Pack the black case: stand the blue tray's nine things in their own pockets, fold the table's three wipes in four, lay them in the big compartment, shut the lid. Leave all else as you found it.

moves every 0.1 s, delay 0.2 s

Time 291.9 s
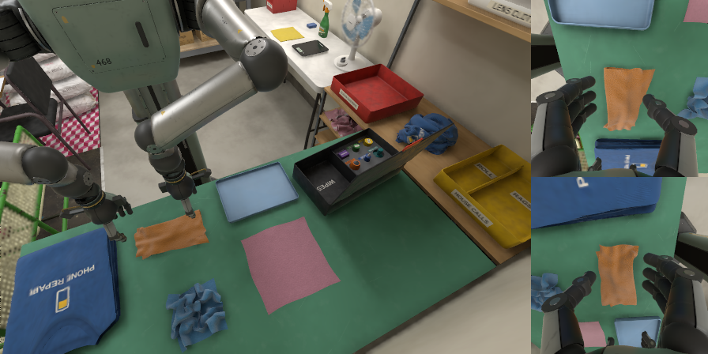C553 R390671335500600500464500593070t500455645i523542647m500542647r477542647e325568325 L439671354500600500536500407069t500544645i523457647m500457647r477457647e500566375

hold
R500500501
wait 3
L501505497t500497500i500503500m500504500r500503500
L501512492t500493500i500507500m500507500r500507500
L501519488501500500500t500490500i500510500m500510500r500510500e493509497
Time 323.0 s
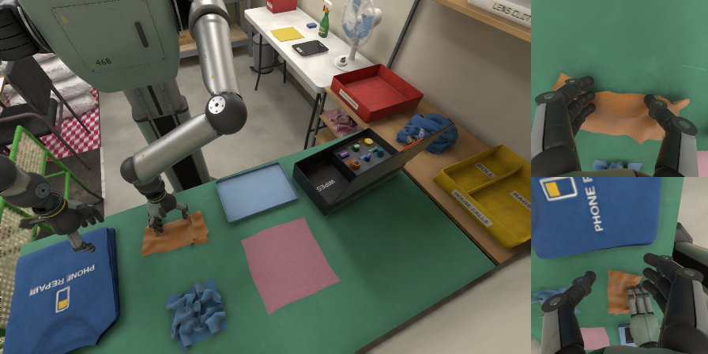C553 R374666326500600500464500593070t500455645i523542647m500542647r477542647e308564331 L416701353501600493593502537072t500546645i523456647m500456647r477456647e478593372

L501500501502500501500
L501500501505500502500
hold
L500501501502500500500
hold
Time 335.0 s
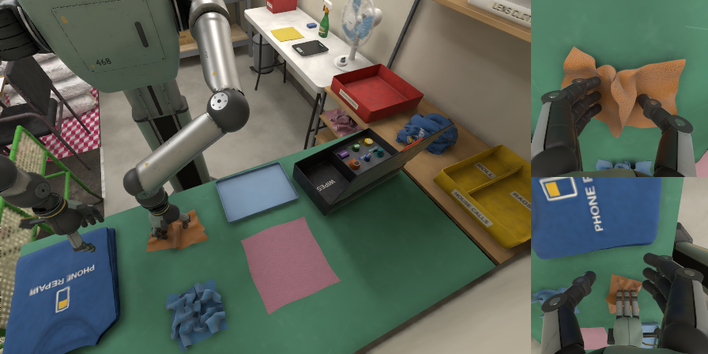C553 R374666326500600500464500593070t500455645i523542647m500542647r477542647e308564331 L420700345498600499595502530051t500535645i523466646m500467647r477467646e479591371

Lt500495500i500504500m500505500r500505500
L500499501t500495500i500504500m500505500r500505500
Lt500495500i500504500m500505500r500505500
Lt500495500i500504500m500505500r500505500
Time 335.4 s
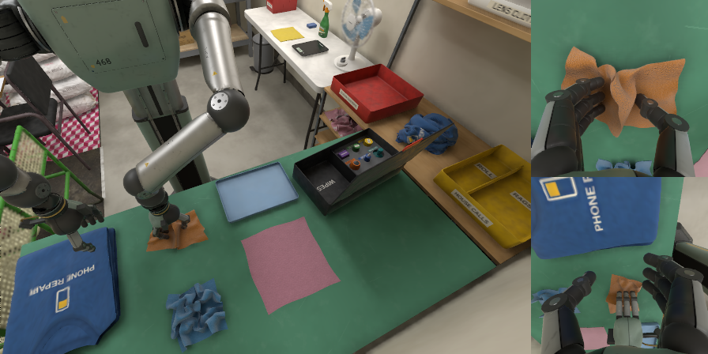C553 R374666326500600500464500593070t500455645i523542647m500542647r477542647e308564331 L420700345498600499595502530040t500530645i523471646m500472647r477472646e479591371

Lt500495500i500504500m500505500r500505500
Lt500495500i500504500m500505500r500505500
Lt500495500i500504500m500505500r500505500
Lt500495500i500504500m500505500r500505500
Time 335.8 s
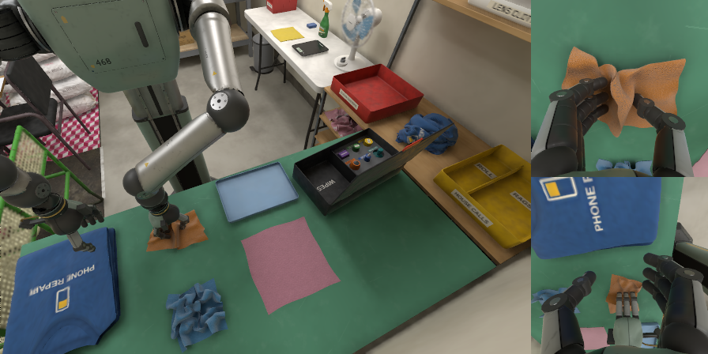C553 R374666326500600500464500593070t500455645i523542647m500542647r477542647e308564331 L420700345498600499595502530028t500524645i523476646m500478647r477478646e479591371

Lt500495500i500504500m500505500r500505500
Lt500495500i500504500m500505500r500505500
Lt500495500i500504500m500505500r500505500
Lt500495500i500504500m500505500r500505500
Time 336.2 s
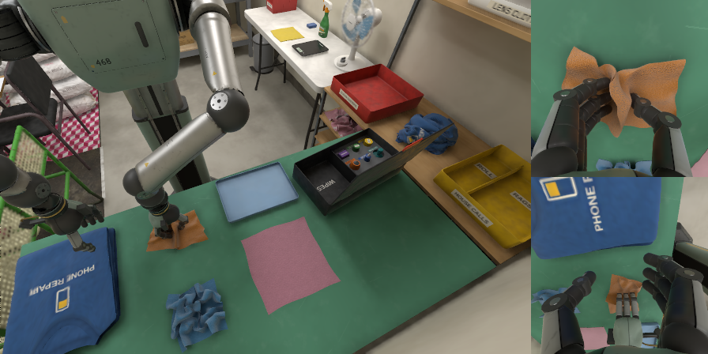C553 R374666326500600500464500593070t500455645i523542647m500542647r477542647e308564331 L420700345498600499595502530017t500519645i523480646m500484647r477484647e479591371

Lt500495500i500504500m500505500r500505500
Lt500495500i500504500m500505500r500505500
Lt500495500i500504500m500505500r500505500
Lt500495500i500504500m500506500r500505500
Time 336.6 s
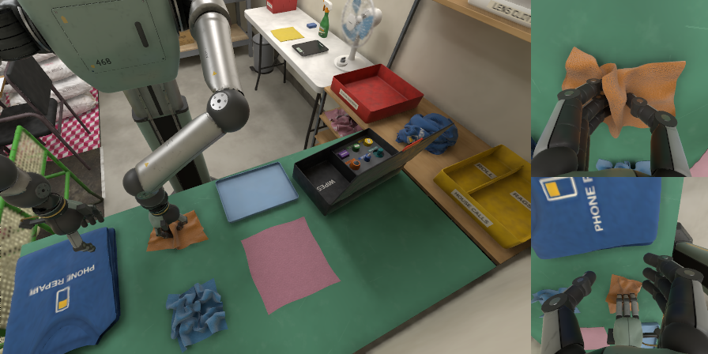C553 R374666326500600500464500593070t500455645i523542647m500542647r477542647e308564331 L420700345498600499595502530008t500514645i523484646m500489647r477489647e479591371

Lt500495500i500504500m500506500r500505500
Lt500495500i500504500m500507499r500505500
Lt500494500i500504501m500508499r500506500
Lt500498499i500504500m500504498r500506499
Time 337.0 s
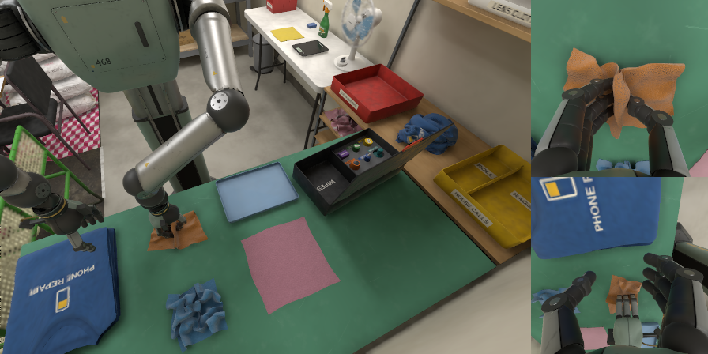C553 R374666326500600500464500593070t500455645i523542647m500542647r477542647e308564331 L420700345498600499595502530002t500511646i523488646m500492648r477493647e479591371

Li500505500
Li500506500r500504499
hold
Li500506500
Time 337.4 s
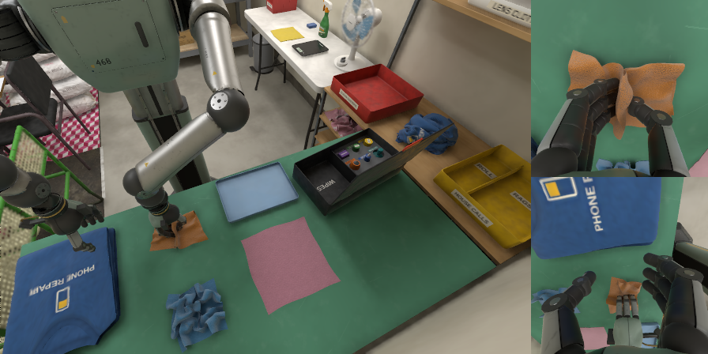C553 R374666326500600500464500593070t500455645i523542647m500542647r477542647e308564331 L420700345498600499595502530002t500512646i523493647m500492648r477497647e479591371

Lt500495498i500502499r500503499
Lt500490496i500504498m500507498r500505498
Lt500486494i500506497m500509497r500507497
Lt500485493i500507496m500510496r500508496
Li500506497
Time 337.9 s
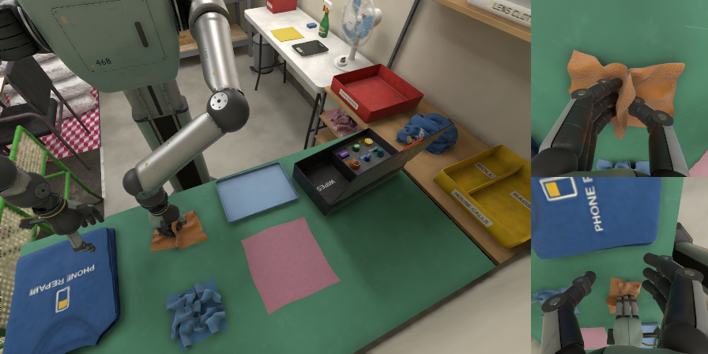C553 R373666326500600500464500593070t500455645i523542647m500542647r477542647e308564331 L420700345498600499595502530002t500512646i523495647m500492648r477498647e479591371

hold
hold
Lr500504498
hold
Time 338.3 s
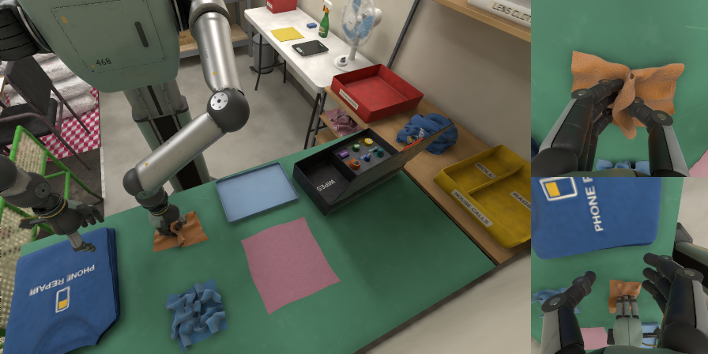C553 R374666326500600500464500593070t500455645i523542647m500542647r477542647e308564331 L420700345498600499595502530002t500511645i523498646m500492648r477501646e479591371

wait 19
L501494501
L501487501
L501481501
L500477501
L500475501
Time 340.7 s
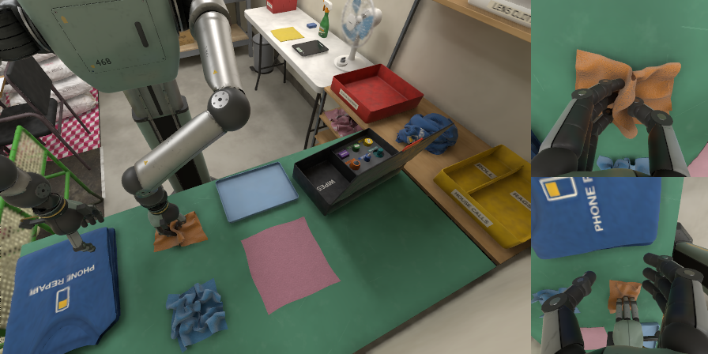C553 R374666326500600500464500593070t500455645i523542647m500542647r477542647e308564331 L420697344498600499595502530001t500510645i523498646m500491648r477502645e480590371

L501475502
L501475501
L501475501
L501475501e500482496
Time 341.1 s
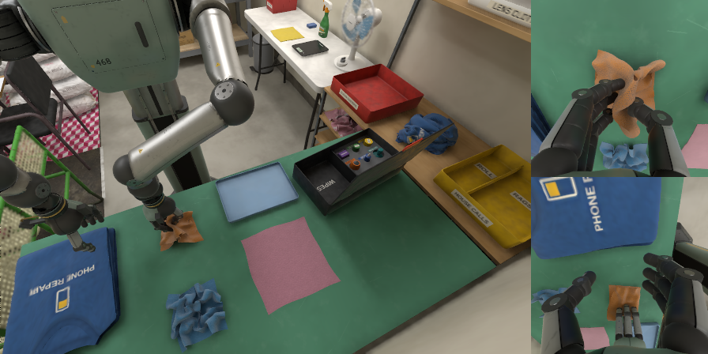C553 R374666326500600500464500593070t500455645i523542647m500542647r477542647e308564331 L420685345498600499595502530001t500510645i523498646m500491648r477502645e483583370

L501475502e498477495
L501477501e499475496
L501480501e499480497
L501485502501500500500
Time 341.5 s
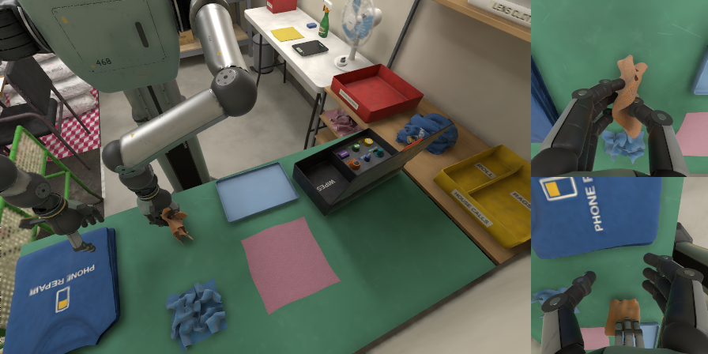C553 R374666326500600500464500593070t500455645i523542647m500542647r477542647e308564331 L420676345498600499595502530001t500510645i523499645m500491648r477502645e484576369

L501489501
L501494501
hold
hold
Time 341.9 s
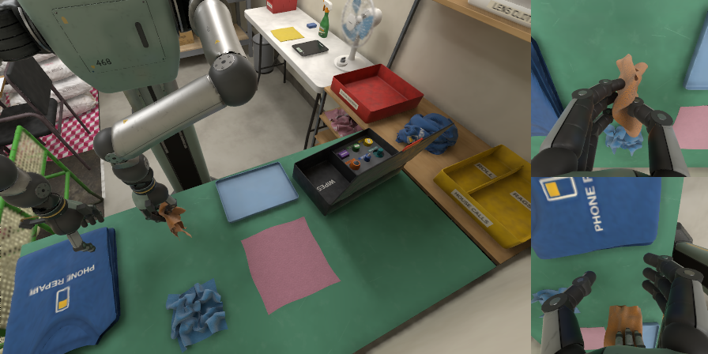C553 R374666326500600500464500593070t500455645i523542647m500542647r477542647e308564331 L421669345498600500595502530001t500510645i523499645m500491648r477502645e484570369

hold
hold
hold
hold
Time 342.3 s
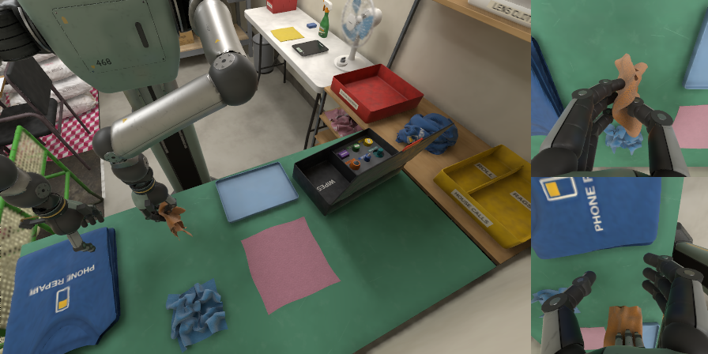C553 R374666326500600500464500593070t500455645i523542647m500542647r477542647e308564331 L421669345498600500595502530001t500510645i523499645m500491648r477502645e485569369

hold
hold
hold
hold
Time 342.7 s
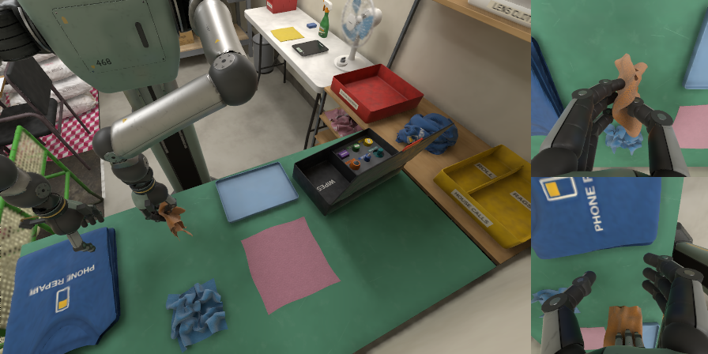C553 R374666326500600500464500593070t500455645i523542647m500542647r477542647e308564331 L421669345498600500595502530001t500510645i523499645m500491648r477502645e485569369

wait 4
L511495506500497500500
L522491511500493499500e518487505
Re501502500 L533488515500489499500e527479509
Re501501499 L539485519500486500500e536483515
L542484520500485500500
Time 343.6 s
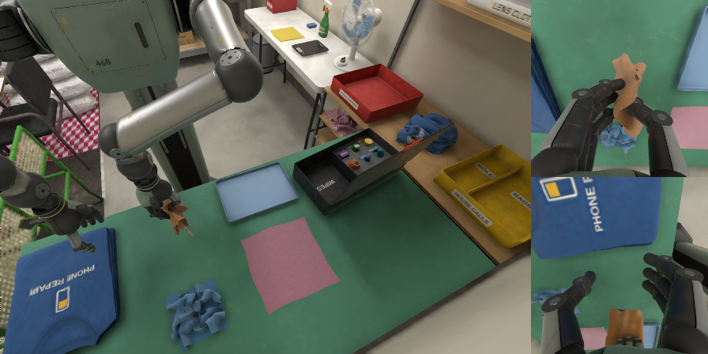C553 R373666326500600500464500593070t500455645i523542647m500542647r477542647e308565331 L425667347499600500594501535001t500510645i523499645m500491648r477502645e489567370

L544485520500485499500e537484521
L543484519500485499500e532475522
L542484520501485499500
L542485520501485499500
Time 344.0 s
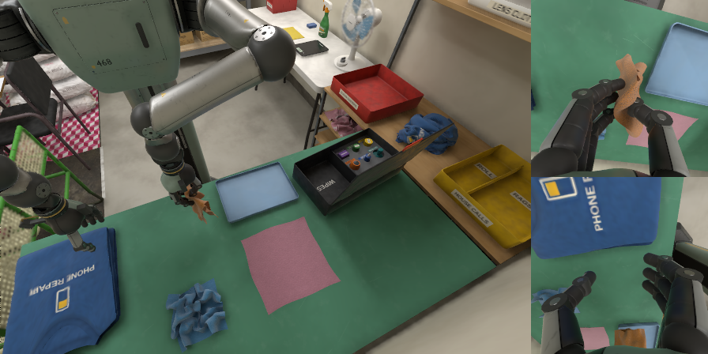C553 R374666326500600500464500593070t500455645i523542647m500542647r477542647e308564331 L445660356500600499583501556001t500510645i523499645m500491648r477502645e509556381

L542487519501485499500
L542491517500484500500
L542494517500483500500e531496537
L541496517501482500500e527497537
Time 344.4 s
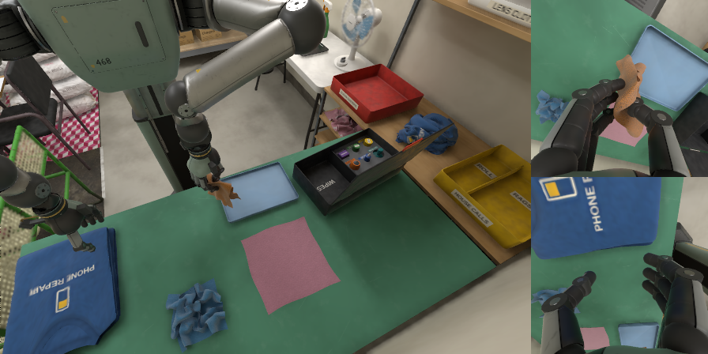C553 R373666326500600500464500593070t500455645i523542647m500542647r477542647e308564331 L461654364500600500569500572001t500510645i523499645m500491648r477502645e521553392

L541497517501482499500e526500538
L541497516500482499500e524502540
L540497516500483500500e520502541
L541497516500483500500e518503543
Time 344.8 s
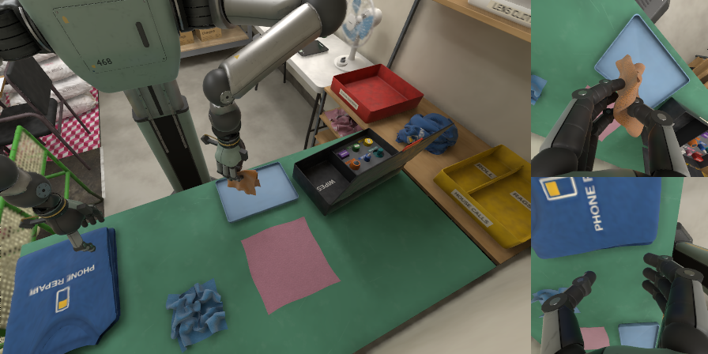C553 R374666326500600500464500593070t500455645i523542647m500542647r477542647e308564331 L479653372500600500547500588001t500510645i523499645m500491648r477502645e533552410

L541496516500483499500e516504543
L541496516500482499500e512504541
L540497516500482499500e510505540
L541497516500482499500e507506538
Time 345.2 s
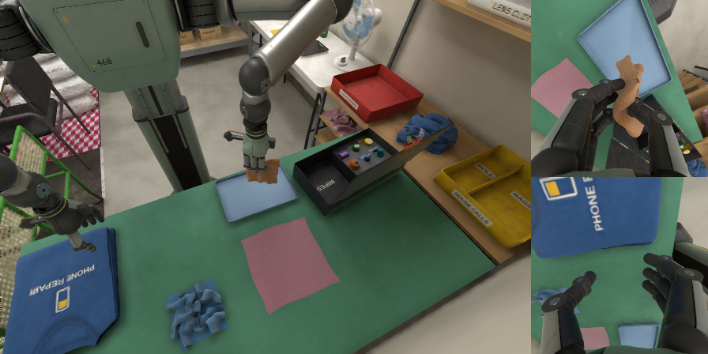C553 R374666326500600500464500593070t500455645i523542647m500542647r477542647e308565331 L497651379500600500523500597002t500510645i523499645m500491648r477502645e541554430

L541498516501483500500e504505534
L542499516501483500500
L543499516500484499500
L544500516500485499500
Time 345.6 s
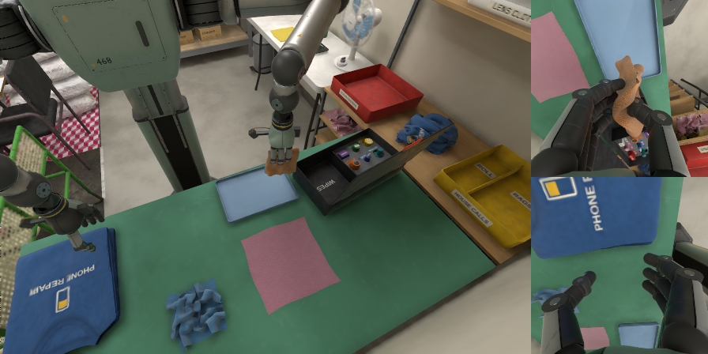C553 R374666326500600500464500593070t500455645i523542647m500542647r477542647e308564331 L515651387500600500495500600002t500510645i523499645m500491648r477503645e544556449

L544501516500485499500
L545502517500485499500
L543502516500485499500
L540506515500485499500
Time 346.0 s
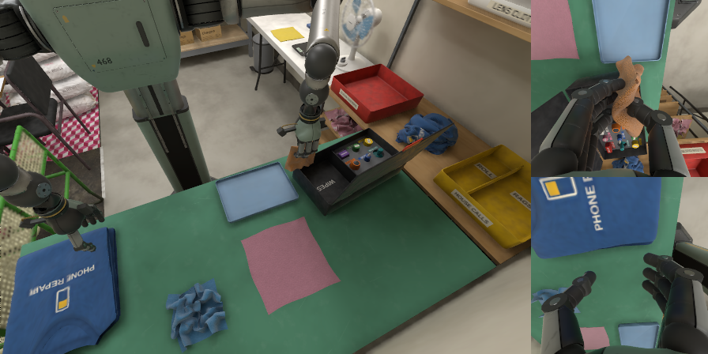C553 R374666326500600500464500593070t500455645i523542647m500542647r477542647e308564331 L537651395500600500469499595002t500510645i523499645m500491649r477503645e543561465

L535512514500487499500
L522524511500492499500
L510535509
L501539509
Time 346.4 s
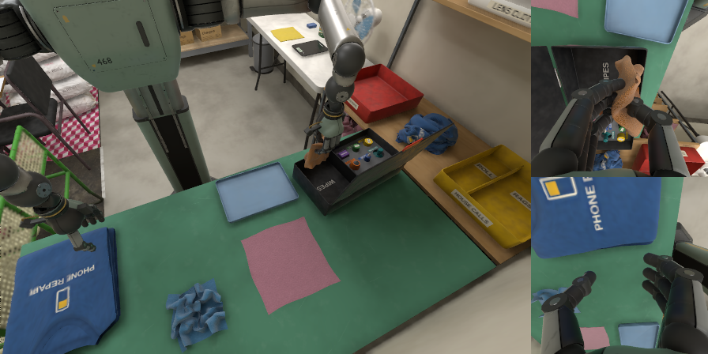C553 R374666326500600500464500593070t500455645i523542647m500542647r477542647e308564331 L553655401500600500451500587002t500510645i523499645m500491649r477503645e542563469

L497536510
L495527508
L495517506
L497508503
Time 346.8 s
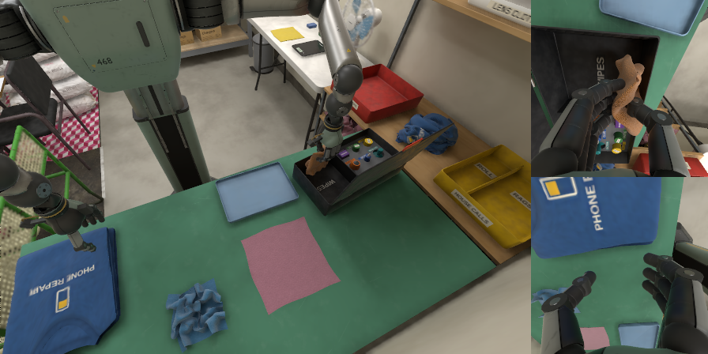C553 R374666326500600500464500593070t500455645i523542647m500542647r477542647e308565331 L555671405500600501449499586002t500510645i523499645m500491649r477503645e542565468

hold
hold
hold
hold
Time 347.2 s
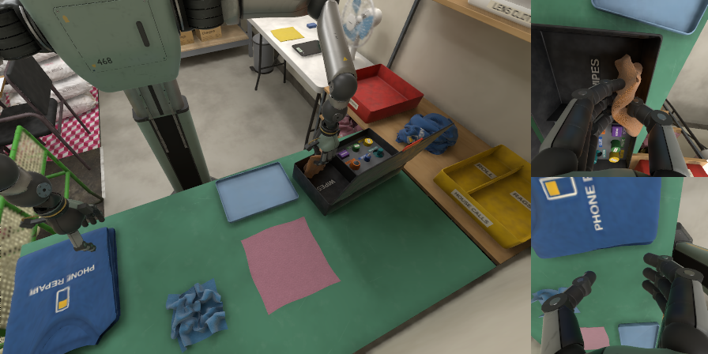C553 R374666326500600500464500593070t500455645i523542647m500542647r477542647e308564331 L554676406500600501449500586002t500510645i523499645m500491649r477503645e543566468

hold
L497498501
hold
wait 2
L498502502
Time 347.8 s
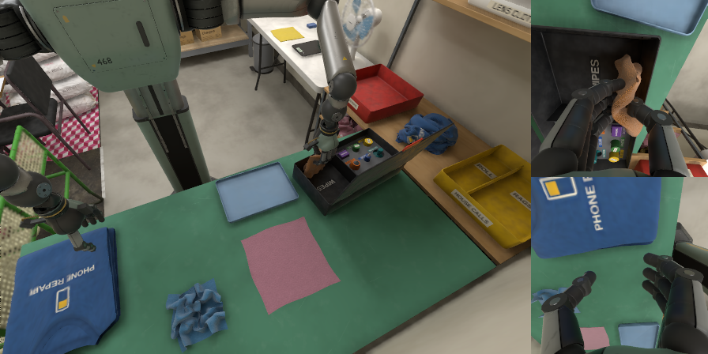C553 R374666326500600500464500593070t500455645i523542647m500542647r477542647e308564331 L554676406501600501449500586002t500510645i523499645m500491649r477503645e542566468

L497506503500500501500
L497510504
L497512503500500501500
L500512500502500501500
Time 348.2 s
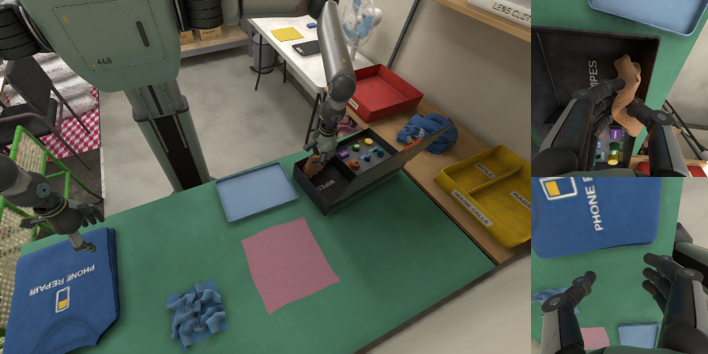C553 R374666326500600500464500593070t500455645i523542647m500542647r477542647e308564331 L553678407500600501449499586002t500510645i523499645m500491649r477503645e542566468

L502510495504500502500
L502510493506500503500
L503510493506500503500e501508470
L503510492505500502500
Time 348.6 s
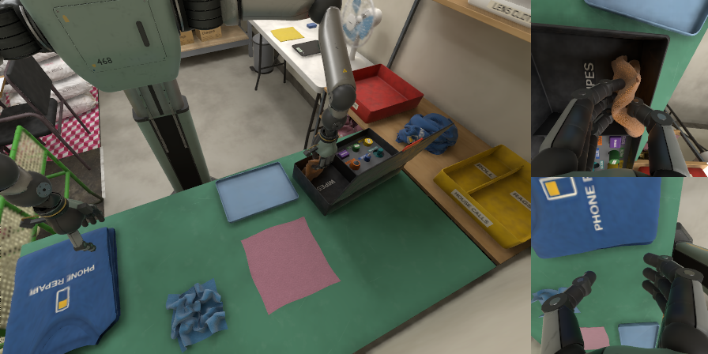C553 R374666326500600500464500593070t500455645i523542647m500542647r477542647e308564331 L554683406497600505449494586002t500510645i523499645m500491649r477503645e543567462

L503510492504500502500
L504510491503500502500
L505511490503500502500
L505510489503500501500
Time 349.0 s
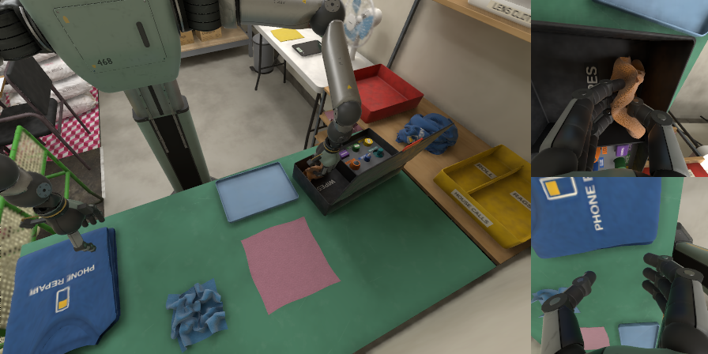C553 R374666326500600500464500593070t500455645i523542647m500542647r477542647e308565331 L556689402492599513450485585002t500510645i523499645m500491649r477503645e544571447

L505509489503500501500
L506509489502500501500
L506508489502500501500
L505507490
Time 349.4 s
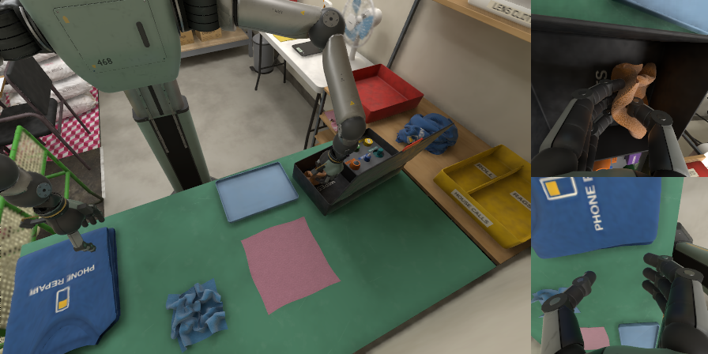C553 R374666326500600500464500593070t500455645i523542647m500542647r477542647e308565331 L558693398490598517450480585002t500510645i523499645m500491649r477503645e543574439

L504506491501500500500
L503504493501500500500
L502502495
L500500498
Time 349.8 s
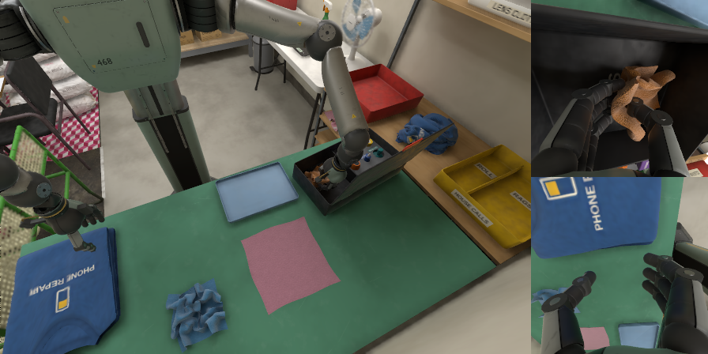C553 R374666326500600500464500593070t500455645i523542647m500542647r477542647e308565331 L561697393488597519451477584002t500510645i523499645m500491649r477503645e540578428

hold
L499499500
hold
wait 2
L499499501499500499500t500491496i500500499m500509496r500499500
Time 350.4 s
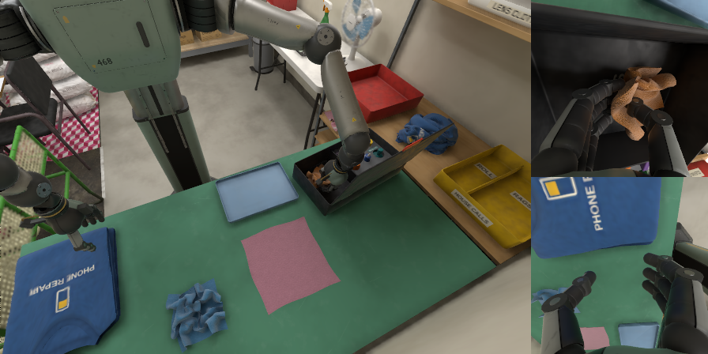C553 R374666326500600500464500593070t500455645i523542647m500542647r477542647e308565331 L562697392488597519451478584002t500510645i523499645m500490649r477503645e539579427

L500499500498500499500t500502499i500490501m500498498r500487502
L500498500497500498500t500513500i500486501m500488498r500476502
L501498499496500498500t500517500i500481501m500487498r500480501
L500499499496500498500t500517501i500483501m500486499r500485500
L500499499496500497500t500510500m500492500r500490500
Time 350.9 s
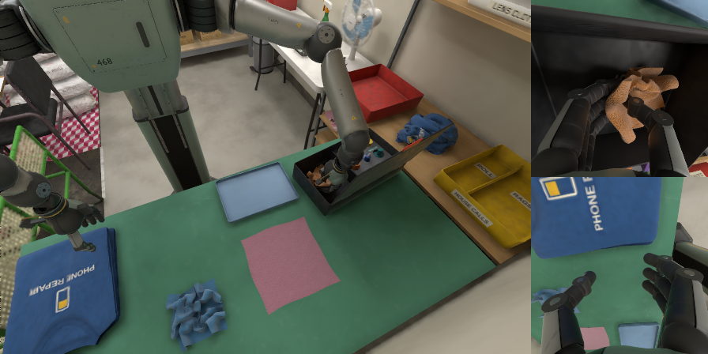C553 R374666326500600500464500593070t500455645i523542647m500542647r477542647e308565331 L562697392490598517450481585006t500511644i523492646m500488647r477493646e540578429

L500498499495500497500r500493500
L500498499495500498500t500501500
L500498499495500498500
L500499499496500498500
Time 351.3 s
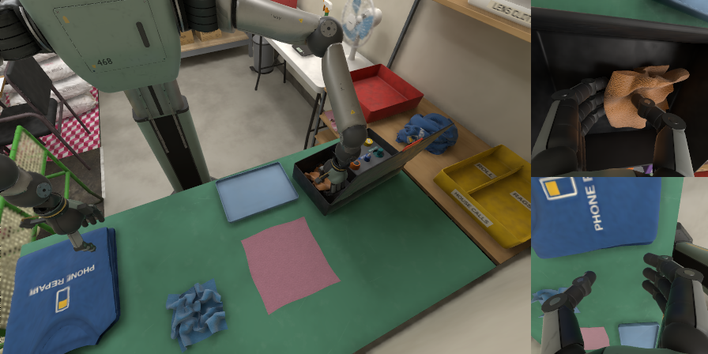C553 R374666326500600500464500593070t500455645i523542647m500542647r477542647e308565331 L563697391494599510450489586034t500527645i523476647m500475647r477476647e542577435

L501499499496500497500
L500498499496500497500
L500498499495500498500
L500498498495500498500
